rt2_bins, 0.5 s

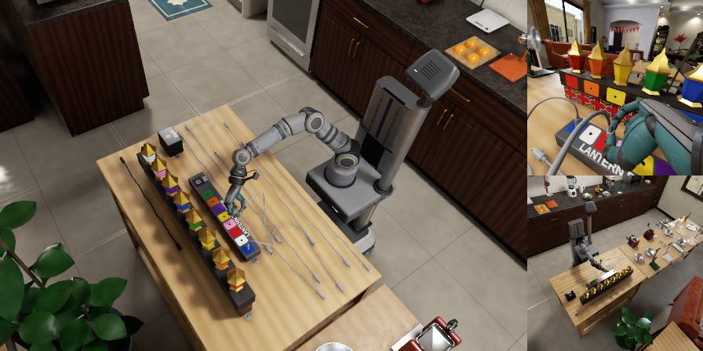R 614 3 115, -4 61 -79, 100 8 1, 2, tips 14 27 91, 19 47 92, 6 37 53. Base. Camera 1065 677 1444, -38 -46 -80, -82 58 5

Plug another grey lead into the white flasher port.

0 148 166 102 156 132 132 255 128 128 128 128 128 128 128 128 128 128 128 128
